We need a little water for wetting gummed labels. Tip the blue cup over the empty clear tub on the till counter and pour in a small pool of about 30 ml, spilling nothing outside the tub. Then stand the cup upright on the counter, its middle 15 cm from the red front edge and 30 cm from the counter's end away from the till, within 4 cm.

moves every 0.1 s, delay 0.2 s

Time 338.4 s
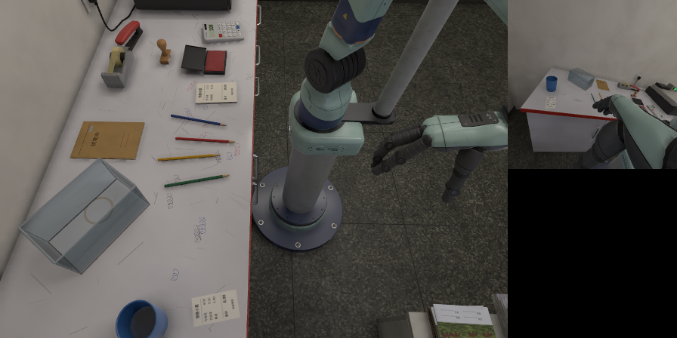C560 R559610304474592472408485537096t515488623i521606624m504606625r487607622l472604602e557547394

hold
R495501499
R487502498
R472503495
R456505492
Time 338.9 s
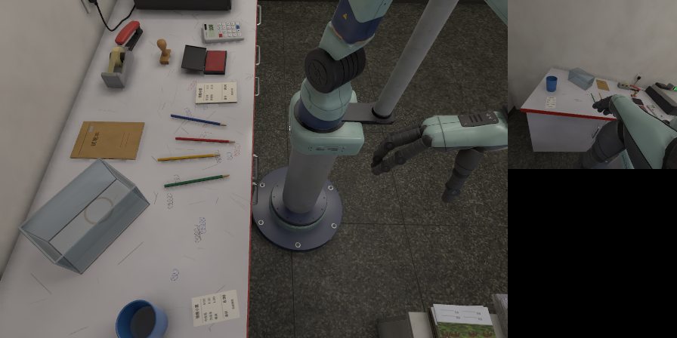C560 R559610304474592472408485537096t515488623i521606624m504606625r487607622l472604602e557547394

R442508489499499500500
R432510487499498499500
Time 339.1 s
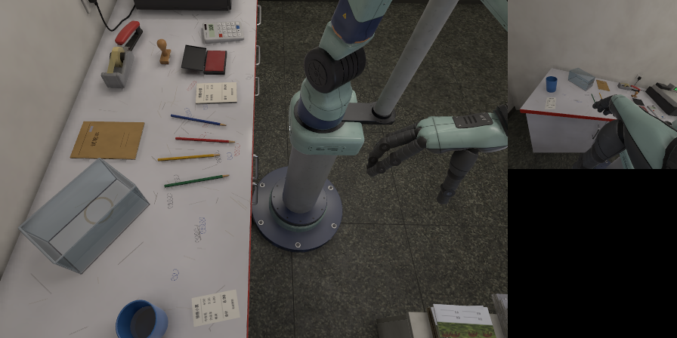C560 R556610303474592472408485537096t515488623i521606624m504606625r487607622l472604602e556547394

R427511486498496499500
R424511486498496499500
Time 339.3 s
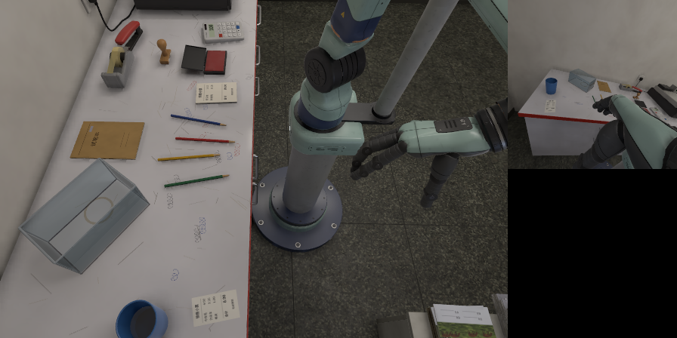C560 R548611302474592472408485537096t515488623i521606624m504606625r487607622l472604602e555547395

R424511486497495499500
R423512485497494499500
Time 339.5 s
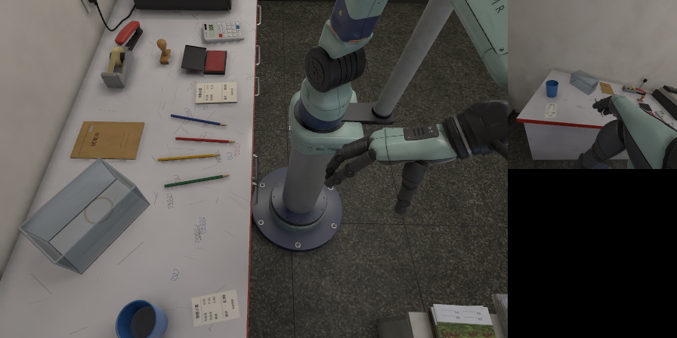C560 R537613299475592471408486535096t515488623i521606624m504606625r487607622l472604602e553547396

R423513485496493499500
R423514485496492498500
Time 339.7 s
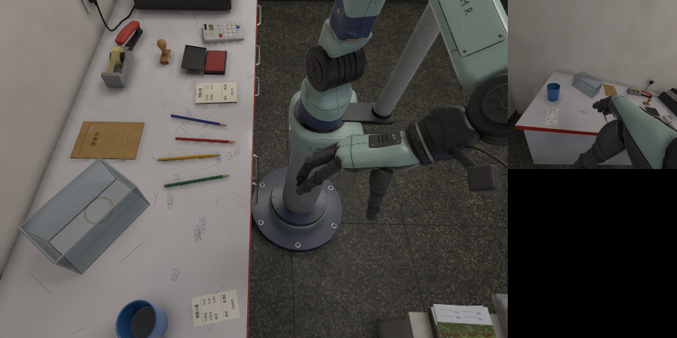C560 R526615297476592470407487533096t515488623i521606624m504606625r487607622l472604602e552547397

R423515485495492498500
R423515484495491498500
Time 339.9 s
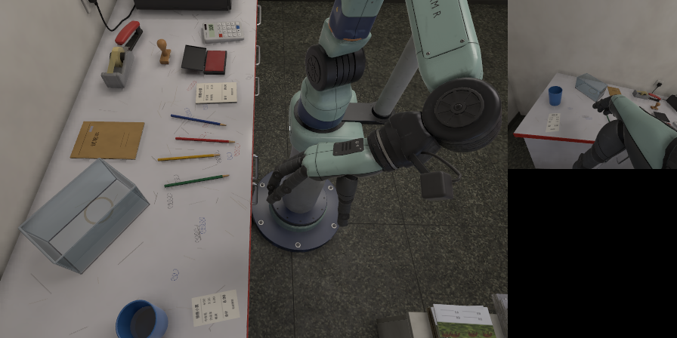C560 R515616295478592468405488530096t515488623i521606624m504606625r487607622l472604602e551547397

R423516483494490498500e499503479
R424517482494489497500
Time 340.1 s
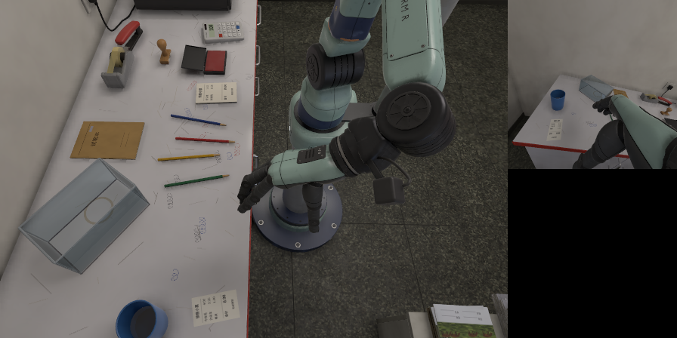C560 R503619292481592465404490526096t515488623i521606624m504606625r487607622l472604602e550547396

R425519481493488497500
R425520481493488497500
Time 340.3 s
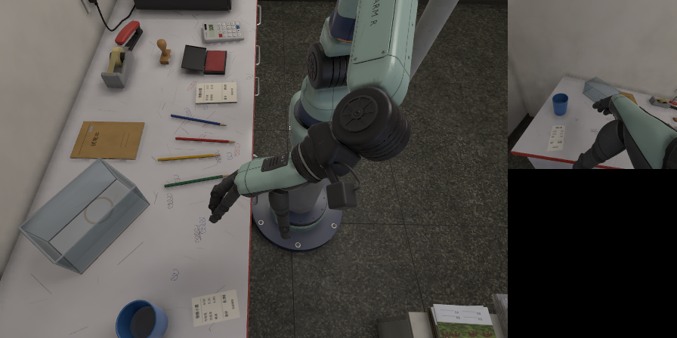C560 R492621289484591462403492522096t515488623i521606624m504606625r487607622l472604602e550547393

R425522480493487497500
R426524478493487497500
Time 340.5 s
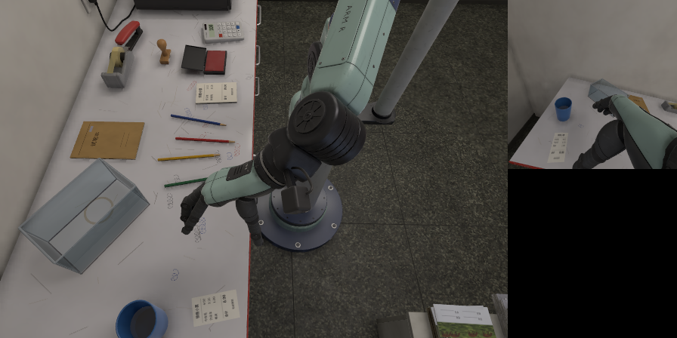C560 R481624286488590458402494516096t515488623i521606624m504606625r487607622l472604602e549548389

R428528476493488498500
R430531474493489498500
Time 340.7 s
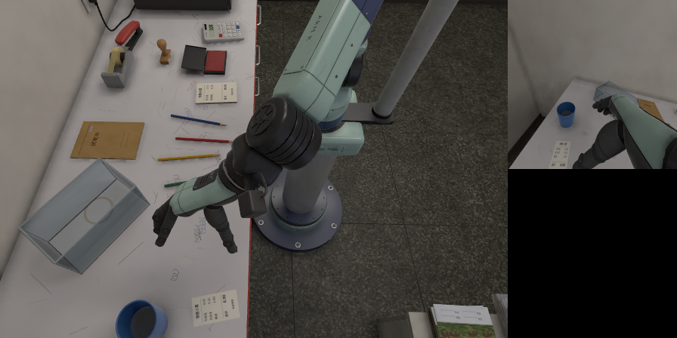C560 R470627283493589455401497510096t515488623i521606624m504606625r487607622l472604602e547549383

R437536472494492499500
R446540470496495499500
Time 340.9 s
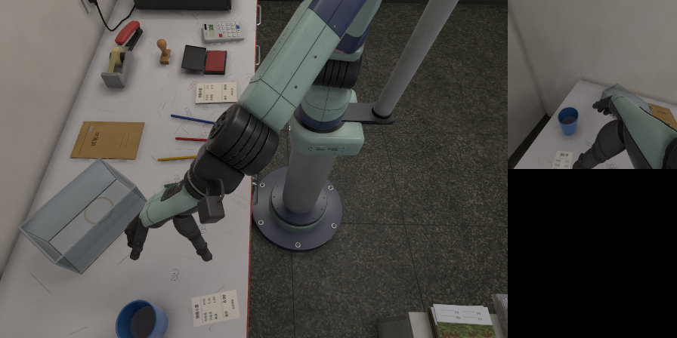C560 R459631280497588452400499503096t515488623i521606624m504606625r487607622l472604602e542551377

R461540471
R475535475
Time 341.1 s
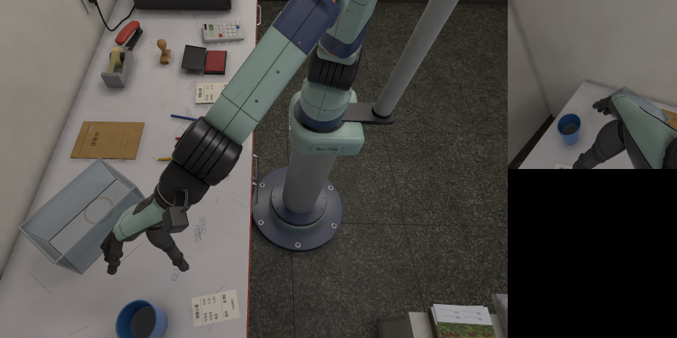C560 R449636275501586449400500498096t515488623i521606624m504606625r487607622l472604602e534554371

R488526482
hold
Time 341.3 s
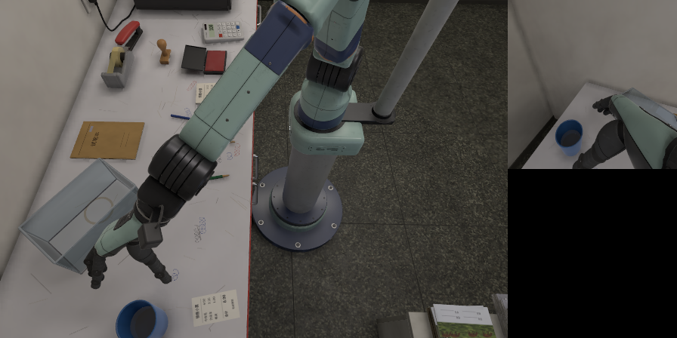C560 R442642271502585448400500496096t515488623i521606624m504606625r487607622l472604602e527558365

hold
R500503498
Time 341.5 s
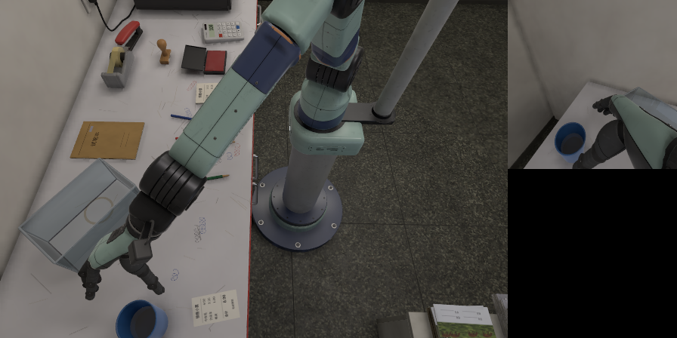C560 R439647268502585448400500496096t515488623i521606624m504606625r487607622l472604602e524561361

hold
hold
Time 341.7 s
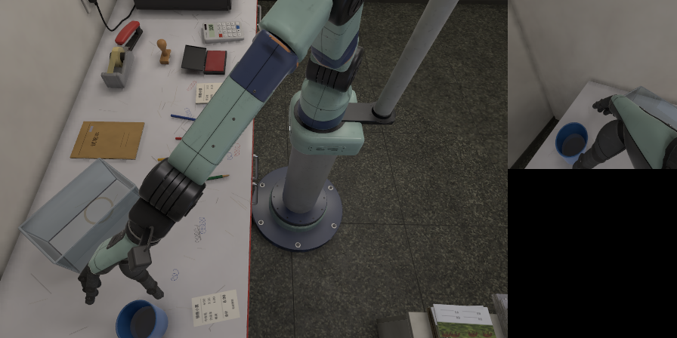C560 R439648267502585447400500496096t515488623i521606624m504606625r487607622l472604602e523562360

hold
R504505498
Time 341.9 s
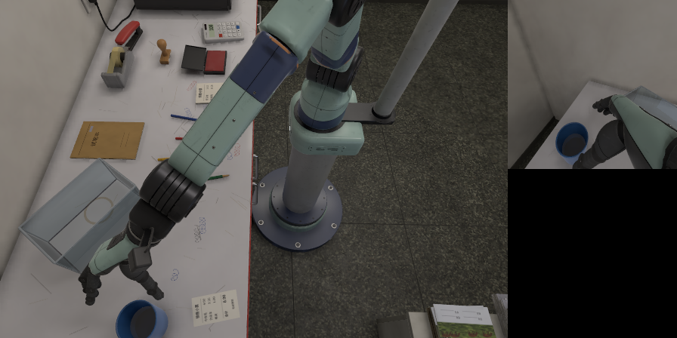C560 R439649266502585447400500496096t515488623i521606624m504606625r487607622l472604602e523562359

R507512495
R509526486
R507537478
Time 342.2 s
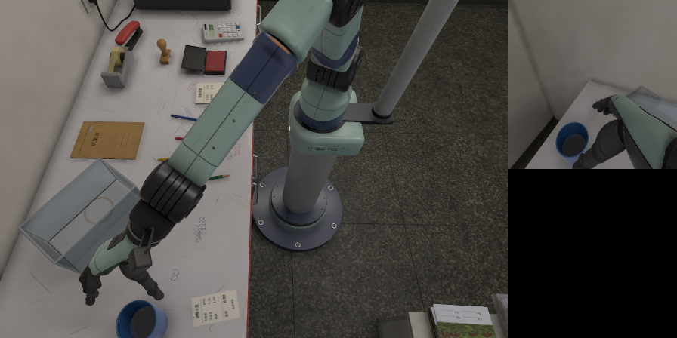C560 R439649266502585447400500496096t515488623i521606624m504606625r487607622l472604602e523562359

R504542474
R502540475
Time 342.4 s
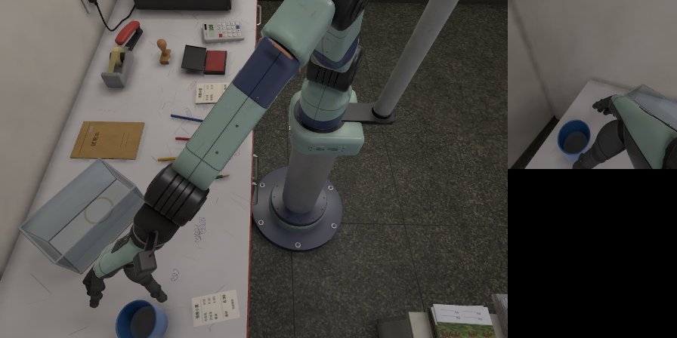C560 R440651265502585447400500496096t515488623i521606624m504606625r487607622l472604602e524563357

R501533480
R501526484
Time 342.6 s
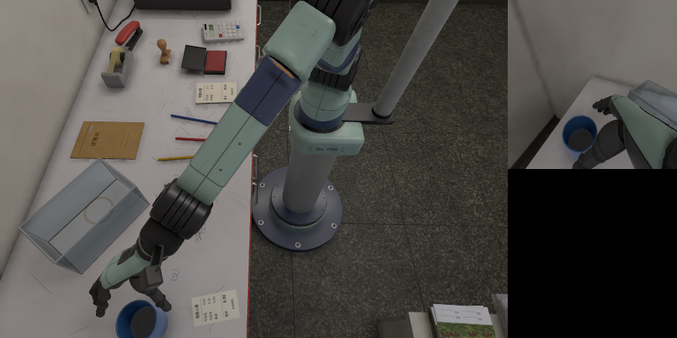C560 R441658261502585447400500496096t515488623i521606624m504606625r487607622l472604602e524567352

R500516490
R500509495
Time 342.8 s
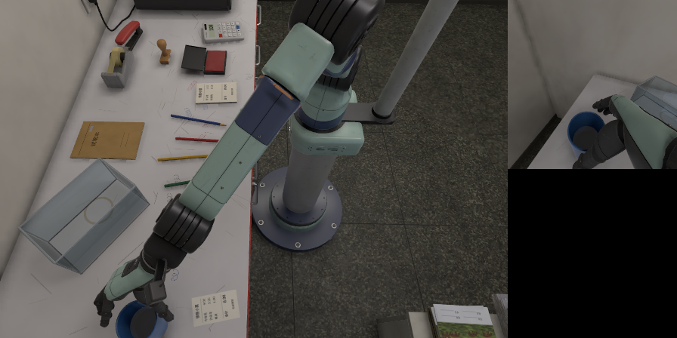C560 R441663258502585448400500496096t515488623i521606624m504606625r487607622l472604602e524571347

hold
hold
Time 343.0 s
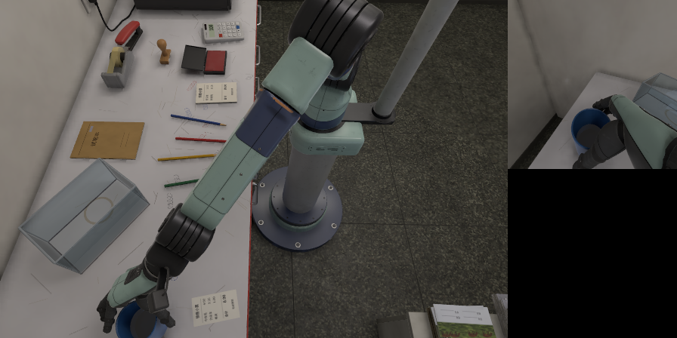C560 R441667256502585447400500496096t515488623i521606624m504606625r487607622l472604602e524573345

hold
hold
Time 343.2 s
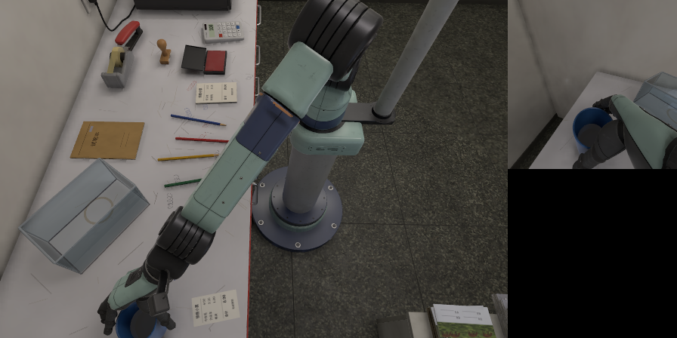C560 R441667255502585447400500496096t515488623i521606624m504606625r487607622l472604602e524574344

Rt500511501i500489501m500488500r500488500l500491504
hold
Rt500513501i500487501m500488500r500489500l500493504
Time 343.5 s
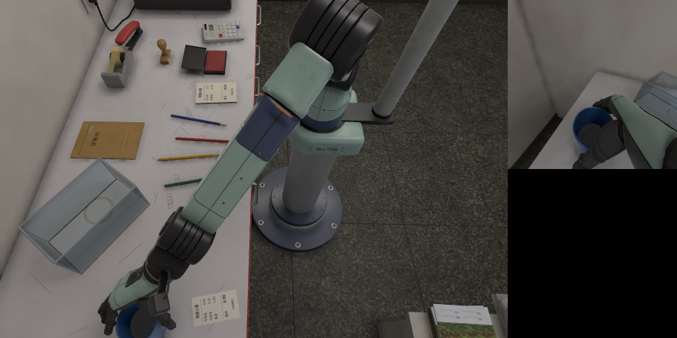C560 R441668255502585447400500496096t515488623i521605624m504606625r487606622l472604602e524574344

Rt500512500i500489500m500488500r500489500l501493503
Rt500512500i500489500m500488500r500488500l501486503
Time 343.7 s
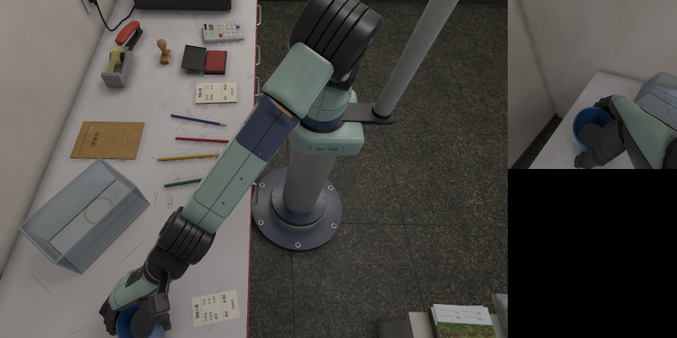C560 R441668255502585447400500496082t515498624i521595625m504596625r488596622l472596606e524574344

Rt500508500i500490500m500488500r500489500l501489502
Rt500507500i499500500m500499500r500497500l500497501
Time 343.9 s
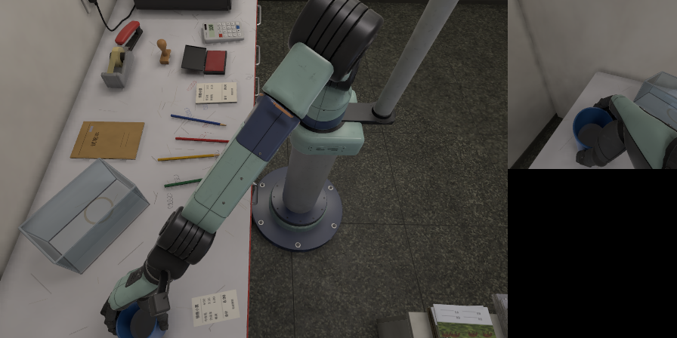C560 R441668255502585447400500496069t515504624i521588626m504589625r488590622l472593608e524574344

Rt501522499i500494500m500497499
Rt502537495i500487500m500493499r500499500
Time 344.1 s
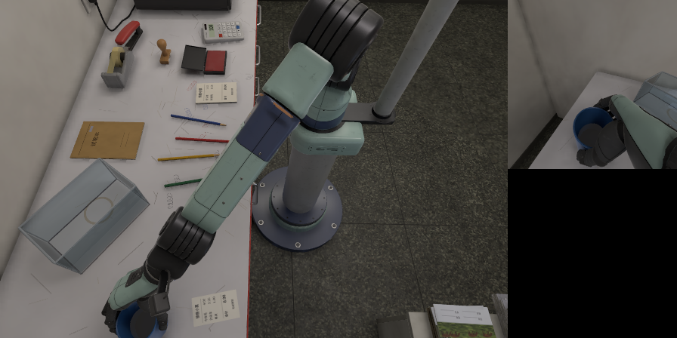C560 R441668255502585447400500496067t515504624i521585626m504587626r488584622l473584609e524574344

Rt502538494i500482499m500490499r500495499
R500496500t502538492i499479498m500486498l500497500
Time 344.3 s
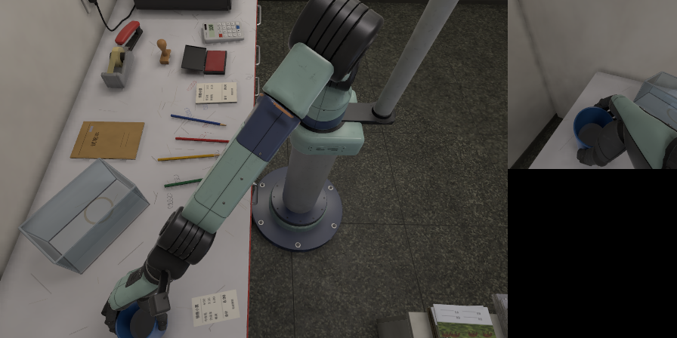C560 R441668255502585447400500496066t515507624i521587626m504589625r487585622l472587609e524574344

R500489500m500485498
R499477502r501494500
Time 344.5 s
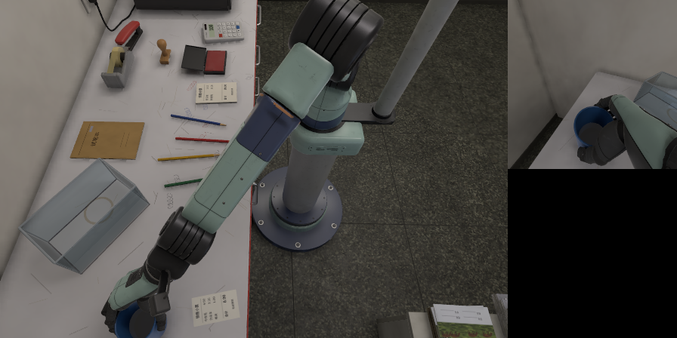C560 R441668255502585447400500496064t516509625i521587626m504589625r487585622l473587610e524574344

R498464504m501486498
R495452510
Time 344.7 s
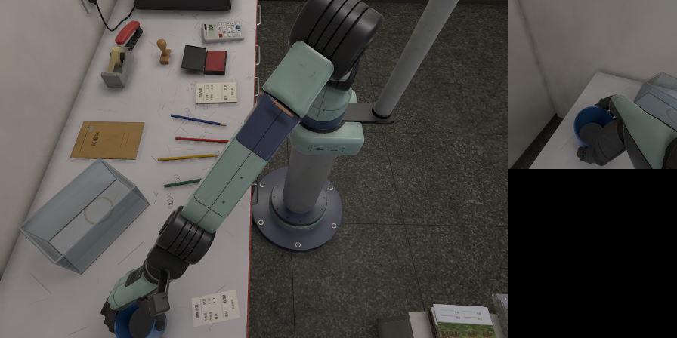C560 R441666255502585447400500496064t516509625i520587626m503589625r487585621l473584610e524573344

R491443518
R484442529
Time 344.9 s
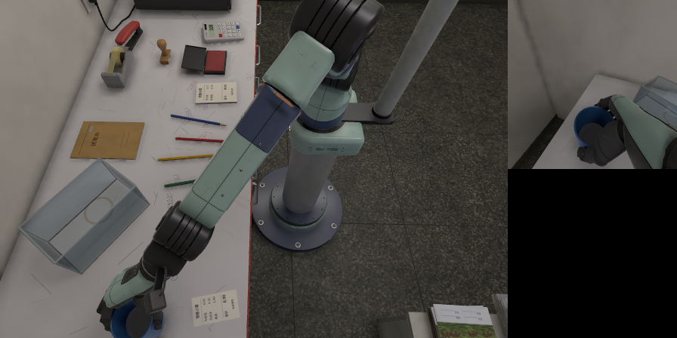C560 R441661256502585447400500496064t516509624i520587626m504589625r487585622l472584609e524571346

R480446539500501500500
R475455548
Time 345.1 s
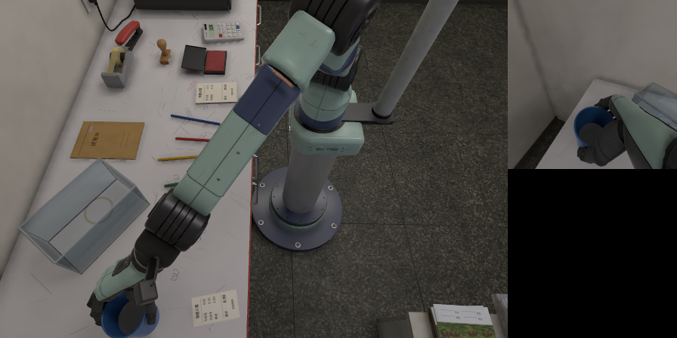C560 R440653258502585447400500496064t516509624i521587626m504589625r487585622l472584609e524568351

R472464554
R469472558502502500500
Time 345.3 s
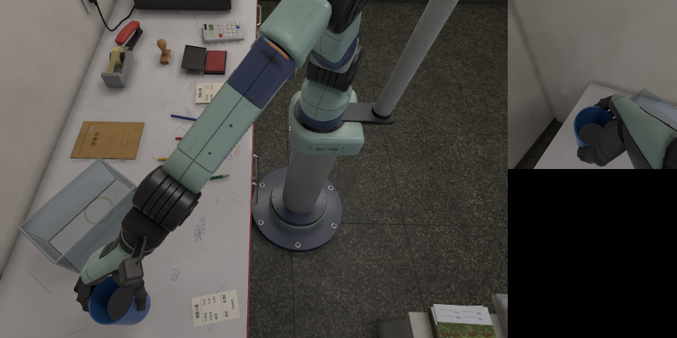C560 R437644264502585447400500497064t516509624i521587626m504589625r487585622l472584609e523564357

R466477560506502500500t500537492
R465482559512502500500
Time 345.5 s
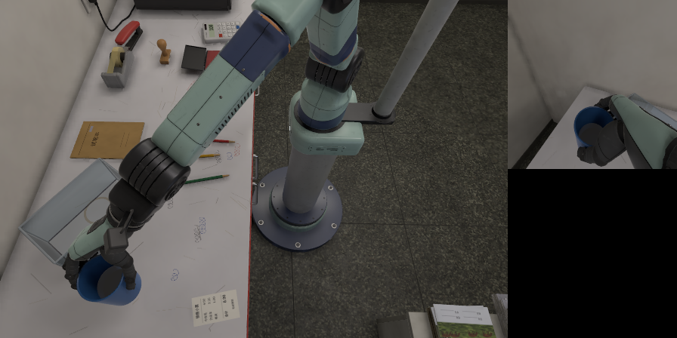C560 R432639272501585447400500497064t516509624i521587626m504589625r487585622l472584609e521560364

R463485556517502500500
R464489551522502500500
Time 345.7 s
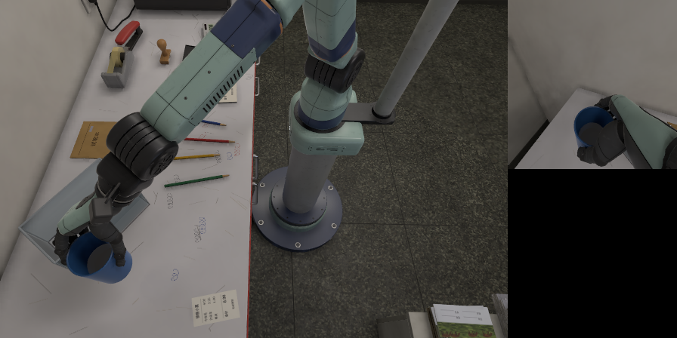C560 R427636281501586450400500499064t516508624i521587626m504589625r487585622l472584609e520558370

R466492545525502500500
R468495539526502499500
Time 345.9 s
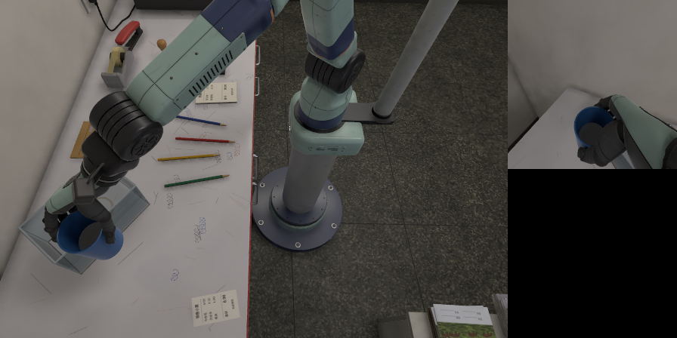C560 R422634290500590457400500499064t515508624i521586626m504589625r487585622l472584609e519557373

R469498535526502499500
R471501532526502499500
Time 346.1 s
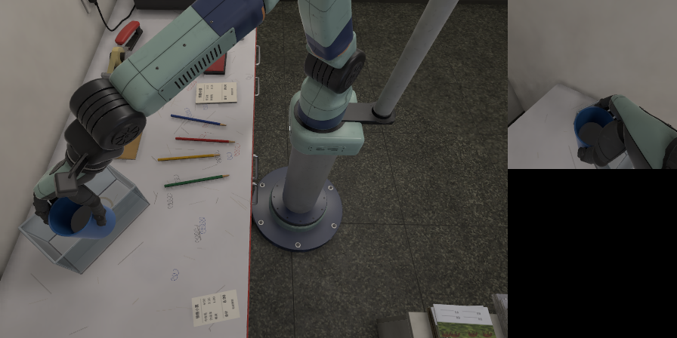C560 R416633298500595470400500500064t515508624i521586626m504589625r487585622l472584609e517558373

R472504530527501500500
R474506527526501500500
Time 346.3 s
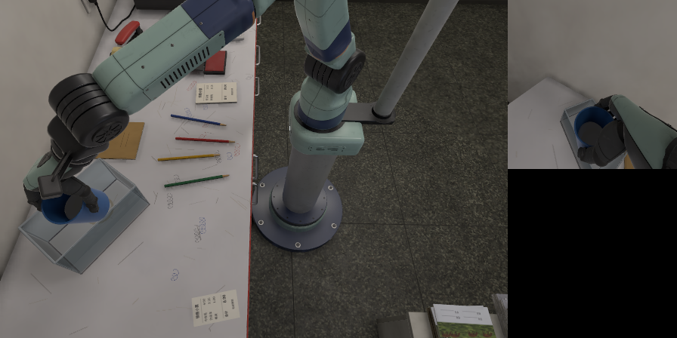C560 R412633303500598483400501501064t515508624i521586626m504589625r487585622l472584609e514559372

R476508524524501500500
R480509520520501500500
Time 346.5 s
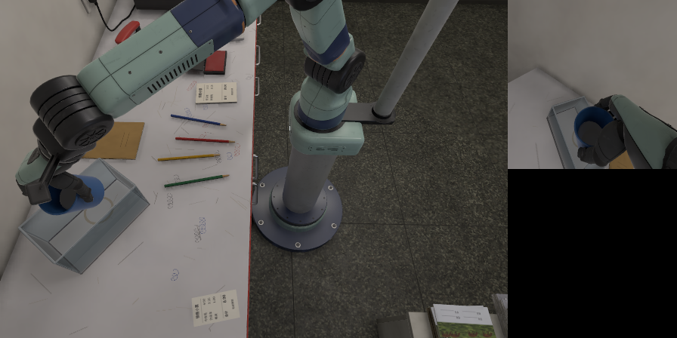C560 R407633308500600496400500502064t515508624i521586626m504589625r487585622l472584609e512562369

R485509515516500500500
R490508510511500500500
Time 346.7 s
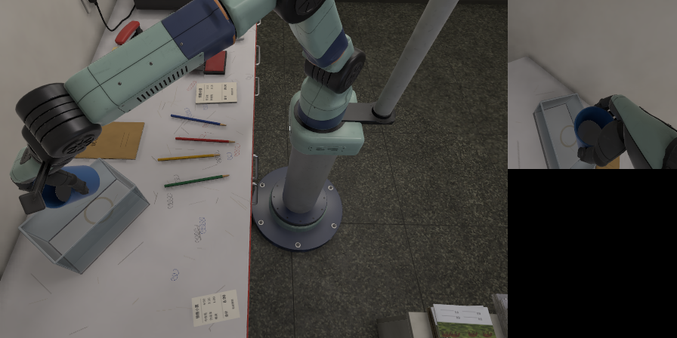C560 R404635313500600509400500503064t515508624i521586626m504589625r487585622l472584609e509565365

R494505506
hold
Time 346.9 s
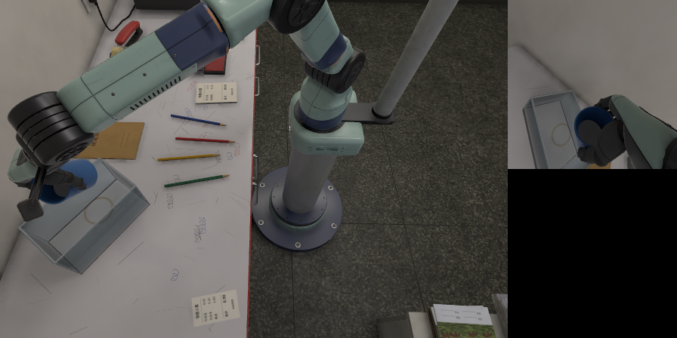C560 R401636315500599517400500503064t515508624i521586626m504589625r487585622l472584609e507567363

hold
hold
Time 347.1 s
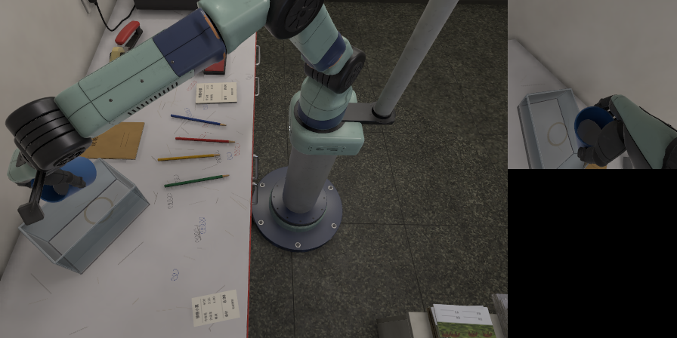C560 R400637316501598520400500503064t515508624i521586626m504589625r487585622l472584609e506569362

R500500500503500500500
R499501499506500500500
